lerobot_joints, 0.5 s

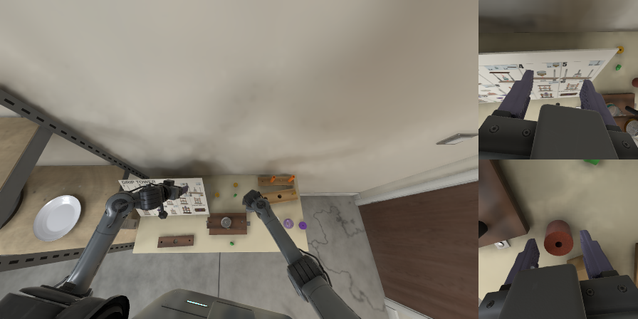R joints 11 -2 -40 54 -13 -63 -44, 370 -23 46, 0 0 -100, 100 9 0, 61. L joints -26 31 10 124 -59 -58 73, 348 331 294, 42 0 -91, 0 -100 0, 69. Torso joints 688. Base. Head 11 66. Camera 218 11 1038, 40 8 -91, 19 -98 0
{"right_j1.pos": 11.4, "right_j2.pos": -1.7, "right_j3.pos": -39.7, "right_j4.pos": 53.6, "right_j5.pos": -13.1, "right_j6.pos": -62.9, "right_j7.pos": -44.2, "right_grip.pos": 65, "left_j1.pos": -25.7, "left_j2.pos": 30.8, "left_j3.pos": 10.2, "left_j4.pos": 124.1, "left_j5.pos": -59.1, "left_j6.pos": -57.7, "left_j7.pos": 72.8, "left_grip.pos": 73, "t1.pos": 687.8, "forward.pos": 0.0, "left.pos": 0.0, "turn_left.pos": 0.0, "pan.pos": 11.1, "tilt.pos": 65.9}

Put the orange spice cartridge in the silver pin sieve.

{"right_j1.pos": 11.5, "right_j2.pos": -1.7, "right_j3.pos": -39.7, "right_j4.pos": 53.5, "right_j5.pos": -13.1, "right_j6.pos": -62.9, "right_j7.pos": -44.2, "right_grip.pos": 0, "left_j1.pos": -25.7, "left_j2.pos": 30.7, "left_j3.pos": 10.2, "left_j4.pos": 124.1, "left_j5.pos": -59.1, "left_j6.pos": -57.7, "left_j7.pos": 72.9, "left_grip.pos": 73, "t1.pos": 687.8, "forward.pos": 0.0, "left.pos": -0.2, "turn_left.pos": 0.0, "pan.pos": 11.0, "tilt.pos": 65.9}
